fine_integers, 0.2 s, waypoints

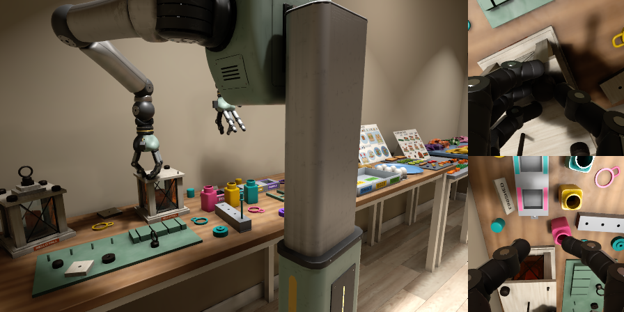R 477 -198 324, -1 0 -100, -100 7 1, 29, tips 0 -24 145, 23 102 129, 0 23 146, -23 101 131. L 516 150 189, 0 1 -100, 57 82 1, 19, tips 0 16 144, 23 -11 144, 0 -20 147, -23 -10 144. Base. Camera -416 543 426, 74 -65 -18, -66 -75 -2
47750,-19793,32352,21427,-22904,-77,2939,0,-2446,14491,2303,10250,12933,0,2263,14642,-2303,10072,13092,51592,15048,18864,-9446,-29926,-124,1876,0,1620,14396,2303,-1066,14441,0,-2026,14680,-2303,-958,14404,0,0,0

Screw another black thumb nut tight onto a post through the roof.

47773,-19825,32369,21438,-22914,-86,2978,0,-2499,14476,2303,10168,12974,0,2240,14638,-2303,10350,12831,51757,14813,18773,-16445,-26817,-37,329,0,620,14045,2303,-1029,14444,0,-758,14292,-2303,-846,14400,3,-20,-1
